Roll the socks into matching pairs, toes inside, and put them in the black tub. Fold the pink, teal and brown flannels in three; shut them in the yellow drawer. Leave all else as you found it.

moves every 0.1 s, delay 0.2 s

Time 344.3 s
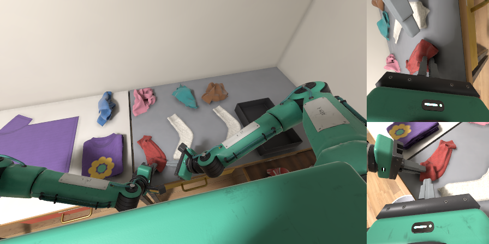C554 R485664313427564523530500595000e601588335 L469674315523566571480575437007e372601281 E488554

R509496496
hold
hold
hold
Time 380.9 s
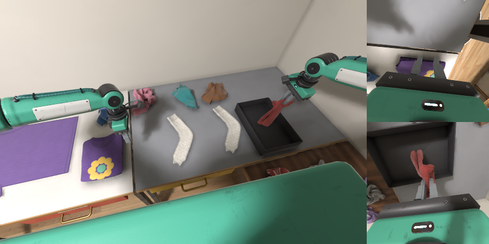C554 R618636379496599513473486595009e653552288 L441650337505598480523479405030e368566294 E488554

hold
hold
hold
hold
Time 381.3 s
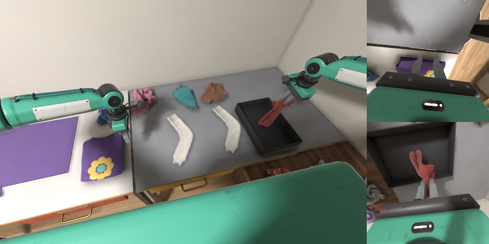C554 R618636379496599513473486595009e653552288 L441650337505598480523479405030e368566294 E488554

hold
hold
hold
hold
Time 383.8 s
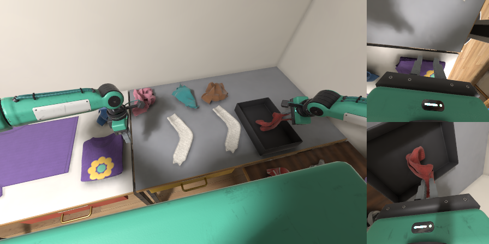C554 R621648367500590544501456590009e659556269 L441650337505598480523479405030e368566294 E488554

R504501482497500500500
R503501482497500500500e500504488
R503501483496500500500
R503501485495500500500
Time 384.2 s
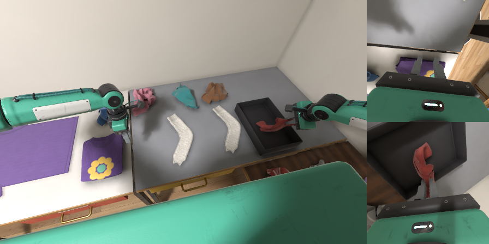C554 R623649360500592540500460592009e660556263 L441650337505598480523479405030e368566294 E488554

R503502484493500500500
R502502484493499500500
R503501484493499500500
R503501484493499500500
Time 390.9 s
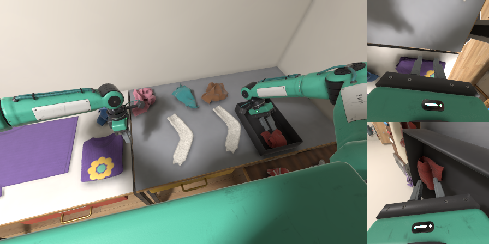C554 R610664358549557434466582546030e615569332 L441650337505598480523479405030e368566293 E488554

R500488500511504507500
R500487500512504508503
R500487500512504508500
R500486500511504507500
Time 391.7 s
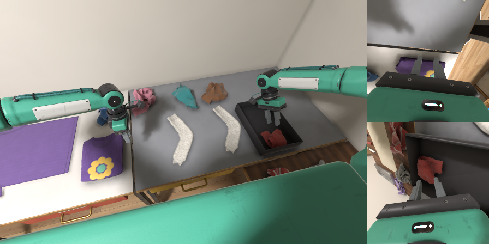C554 R609654360530582451458557570033e633558318 L441649337505598480523479405030e368566294 E488554

R501490499506502504500
hold
R498499499500500500500
hold
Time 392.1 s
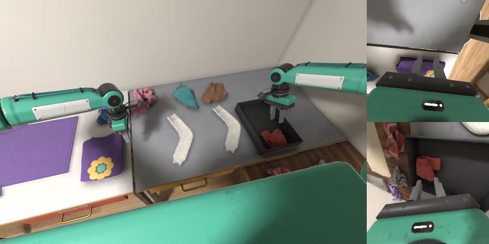C554 R610648361520591463456543579033e641554309 L441649337505598480523479405030e368566294 E488554

R497499499500500500506 L503499500500500500506
R485499503503502501500 L521499506502500500500
R471499509506504502508 L541500514503500501505e530503526
R465500512507505503500 L550502518504500501500e539504531
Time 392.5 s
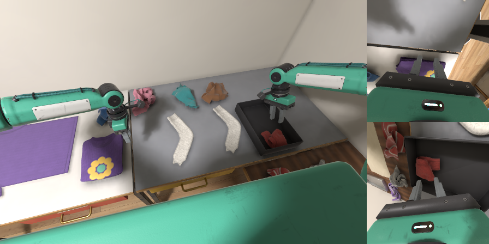C554 R610648360520591463456542579033e641554309 L441649337505598480523479405032e369566294 E488554

R466501513507505503505 L549503518504500501506e539505528
R467501510507505503500 L545504515504500501500e539506525
R468500509508505503505 L543504514504500500506e537506521
R470501508508505503500 L540505513504500500500
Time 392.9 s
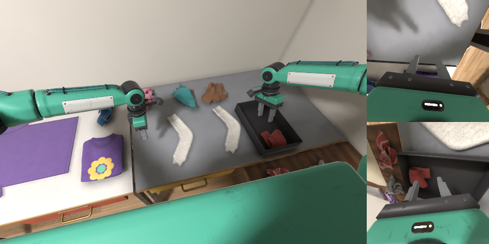C554 R597650365515594470461533586049e637555313 L461651344503599485523484404047e383568305 E488554

R472502508507505503505 L537506512505500501506
R474503507507505503500 L534506511505500501500
R477504506508505503505 L531507511504500501505
R479504505508505503500 L527508509504499500500
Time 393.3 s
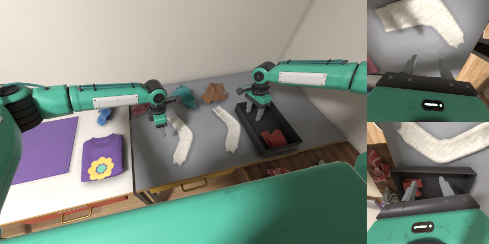C554 R585650369509597479465523591059e634556317 L477653350502599489523489403059e399571313 E488554

R481504504507505502505 L523508507505500500506
R484505502507505502500 L519509505505500501500e522503506
R486506501507504503500 L516510504504500501500
R489511499505503502500 L513512502
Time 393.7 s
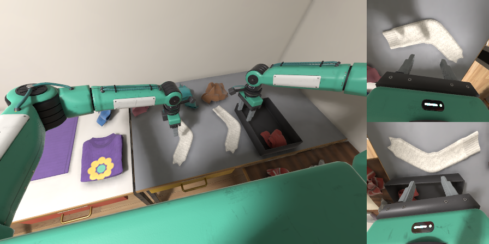C554 R575653372504599490472511596069e633557318 L491657355501600496524496403070e410574317 E488554

R490517499503501501500e491504509 L511516502
R490526499e487509512 L509521502
R491531500501500500500e486513512 L508524501
R492534499501500500500 L507524501
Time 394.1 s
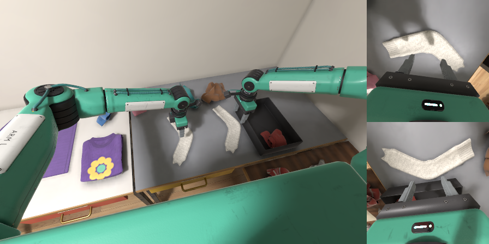C554 R569658373501600497476503597069e631558320 L497662357500600500524500403070e417576319 E488554

R494532498502500500500 L506524500
R495524498 L504517500
R496516499 L502511499
R498507499501500500500 L500505499
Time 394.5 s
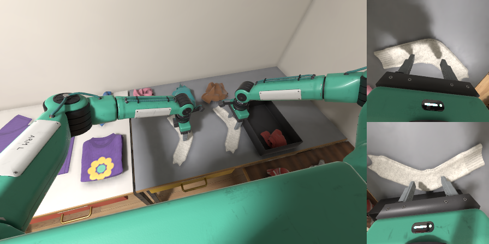C554 R566673372500600498476502597069e626565324 L500674357500600499524500403070e423583317 E488554

hold
hold
hold
R497501497 L497500496
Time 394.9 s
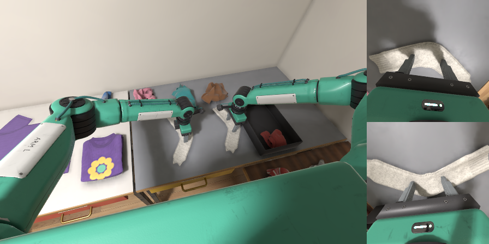C554 R566677373500600500476500597069e625567325 L501677358500600500524500403070e425585317 E488554

R494501496 L495500494
R491501495 L494500493
R490501494 L493500491
R485501492 L489500487
R480501489 L486500483e484497498
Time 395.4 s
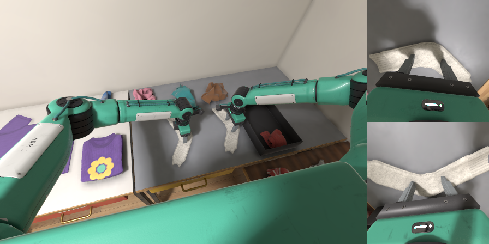C554 R564677372500600500476500597069e624567325 L500677356500600500524500403070e423585317 E488554

R477501488 L484500480e482496497
R477501488 L483500479e481497496
R477501488 L483500480
R478501488 L483500480
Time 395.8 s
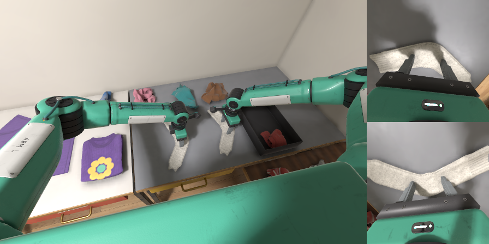C554 R556677369500600500476500597069e621568328 L495677350500600500524500403070e416584316 E488554

R477501488 L484500480
R477501488e486503509 L483500480
R477501489e484503510 L483500480
R477501489e485504509 L483500480
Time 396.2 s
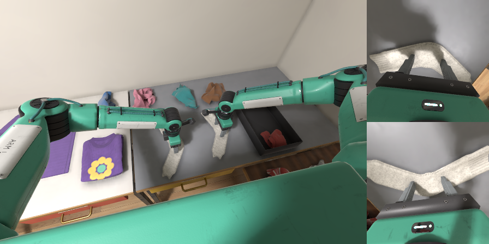C554 R547677365500600500476500597069e617570330 L489677342500600500524500403070e408583314 E488554

R477501488e485506508 L484501480
R477501488e485504508 L484501480
R477501488 L484500479
R478501489 L484500480
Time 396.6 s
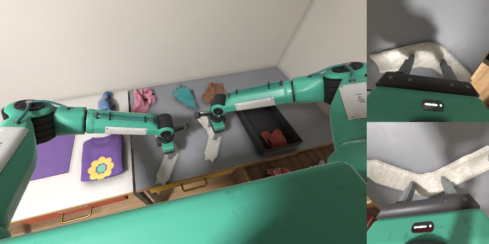C554 R538676361500600500476500597069e612570334 L482676334500600500524500403070e400582311 E488554

R483501491 L487501485
R489501494 L491501489
R492501495 L493501491
R493501495 L495501492
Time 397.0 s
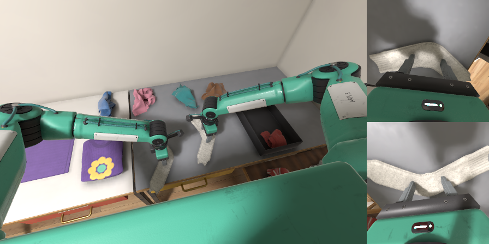C554 R529677357500600500476500597069e606572337 L477677327500600500524500403070e394582308 E488554

R495501496 L496501495
R498501497
hold
hold
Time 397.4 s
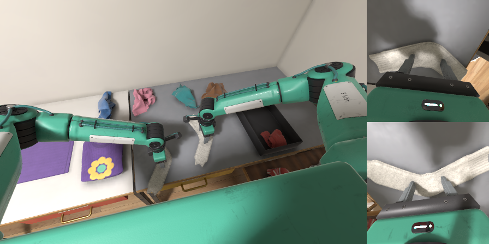C554 R526677356500600500476500597069e604573338 L475677324500600500524499403070e392582307 E488554

hold
R500494499500500500493 L499493499501501500495e500493502
R500487500500500500490 L500486499501502500500
R499483502 L502482499500503500495
R499484503500500500495 L503483499500503500495
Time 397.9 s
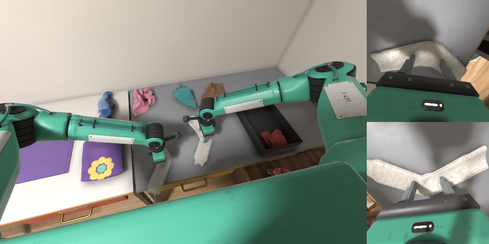C554 R526675356500600500476500597059e604572337 L475675324500600500523500403065e392581307 E488554

R498487505 L504486500500503500500
R498492506500499500495 L506490500500504500495
R496496509500496500500 L509493502500506500500
R494498512500492500494 L513495502500507500496
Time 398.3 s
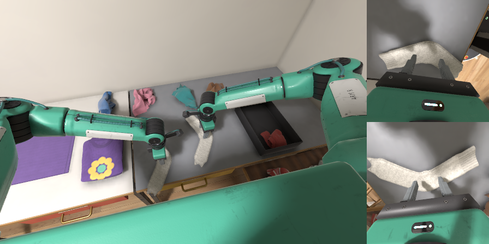C554 R526670358500600500476500597050e605569338 L476669325500600500518500402055e392577309 E488554

R491498518500490500500 L519496504500508500500
R488498522500490500495e481498509 L524496505500509500495
R486499524500490500500 L530497506500509500500
R485499525501489500494 L533497507500508500496e533500513
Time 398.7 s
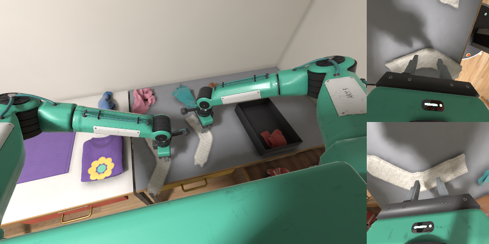C554 R523669364500600499465501594039e602569339 L483667326500600500507500400046e397576311 E488554

R486499523501489500500 L535498508500508500500
R487499521500490500494 L537497508501509500495
R490499515500490500500 L537498507501509500500
R494499510501491500500 L535498507500509500496
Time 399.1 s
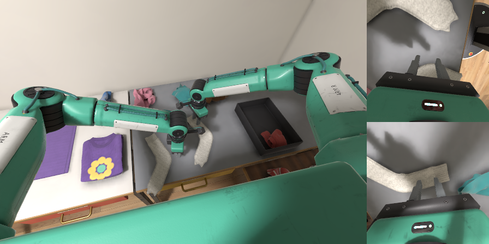C554 R517669375500600500451500587027e594569342 L497666330500600499494499400037e410576316 E488554

R497499504501494500500 L533498507500508500500
R498500500 L530498507500508500495
R499501499 L524498505500509499500e525500503
R499501499 L519499504501508499500
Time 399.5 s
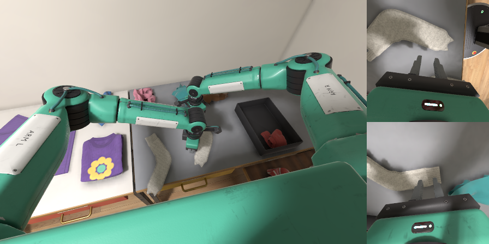C554 R515669379500600500441500581026e590570344 L513665333500600500481500402028e425578319 E488554

R499502499 L514503503501506500500
R499502499 L511508502500504500500
R500503499 L508512501500502500500
R500503499 L506514500500502500500
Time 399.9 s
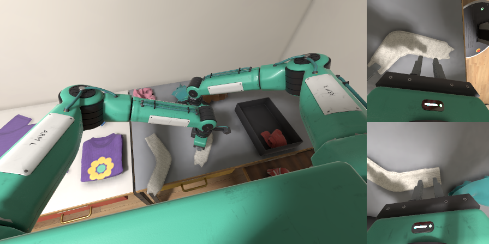C554 R514670379500600500441500581026e589570344 L521666336500600500471500404028e434578320 E488554

L503510500
hold
hold
hold
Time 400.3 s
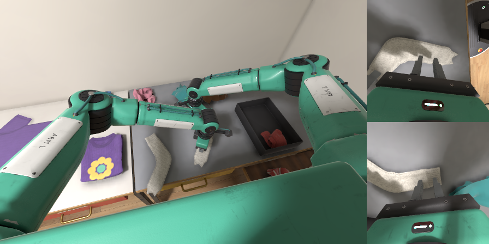C554 R514671379500600500441500581026e589571343 L523671336500600499469499405028e438582319 E488554

hold
R500503498 L500503498
R500507498 L501506497
R500508498 L502508496
R499507499e494503501 L502508497
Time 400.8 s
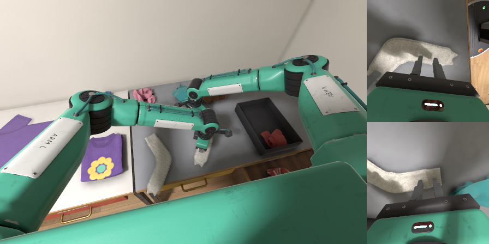C554 R515672379500600500441500581026e589571343 L523672336500600500469500405028e438582319 E488554

R500508499 L502508497
R500507499500500500497 L502507497501500500495
R501504498 L501505498
R501501497500500500495 L500501500500500499495
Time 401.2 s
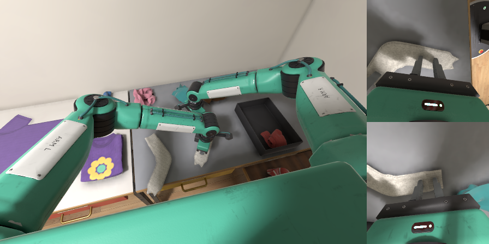C554 R515676379500600500441500581026e587573344 L524675335500600500469500405028e440585318 E488554

R501501497 L500501501
R501501497500500500495 L499501501500500500495
R501501497 L499501501
R501501497500500500497 L500501501500500500496
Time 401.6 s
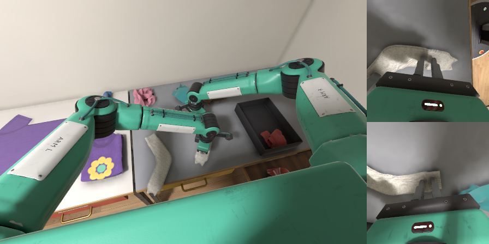C554 R515677379500600500441500581014e588574344 L525676336500600500469500405014e441585318 E488554

R501501497 L500501501
R501501497500500499497 L500501501500500500497
R501501497 L499500501
R501501497500500500497 L499500501
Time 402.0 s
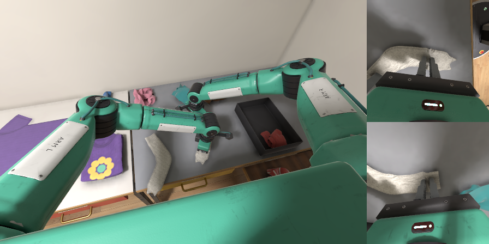C554 R516677378500600500441500581006e588574343 L525676336500600500469500405005e441585318 E488554

R501501497 L500501501
R501501497 L500500501500500500497
R501501497 L500500501
R501501497 L500500501
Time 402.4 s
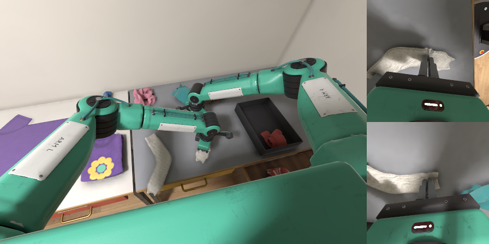C554 R516677377500600500441500581004e589573343 L525676337500600500469500405002e441586318 E488554

R501501497500500500505
hold
L499500499500500500505
hold
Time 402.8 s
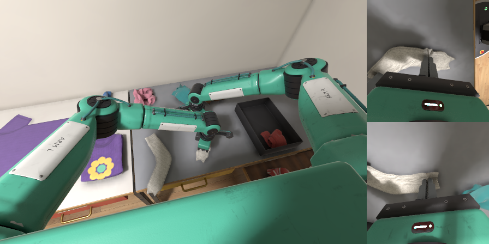C554 R516677377499600500441500581004e590573343 L526676338500600500469500405002e442586318 E488554

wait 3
R500492498 L499492499
R499484498 L498484499e496490503
R498480498 L497480498e495486504
R497480496 L496480497
R496481496 L496481497
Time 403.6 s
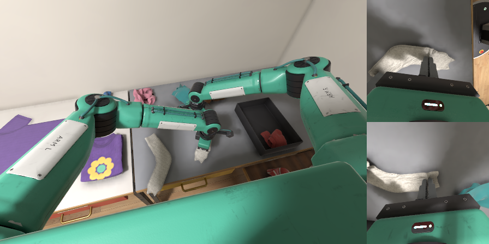C554 R516674376499600500441500581004e590572343 L525673337500600500469500405002e441583318 E488554

R495482496 L495483496
R494484495 L494484496
R493485494 L493485495
R491486494 L491486494
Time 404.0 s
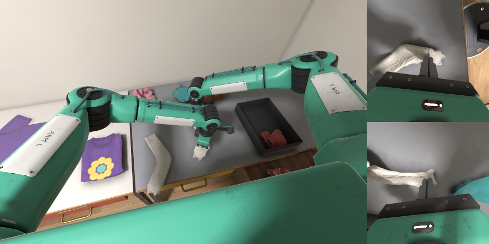C554 R515667376499600500441500581004e592568343 L524667337500600500469500405002e438579320 E488554

R488486492e491492504 L488487493
R484487489 L484487490
R480488487 L480488487
R477489485 L477489485e476491499
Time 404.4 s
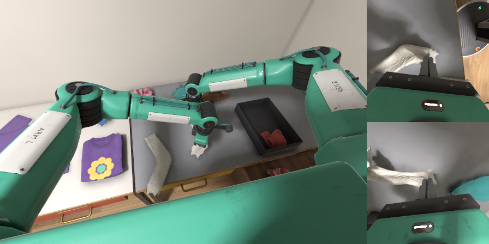C554 R511660373500600500441500581004e591565344 L520660334500600500469500405002e433575321 E488554

R477490485 L477491485500500500500e477490499
R485494490 L485494489
hold
R500499499 L500499499
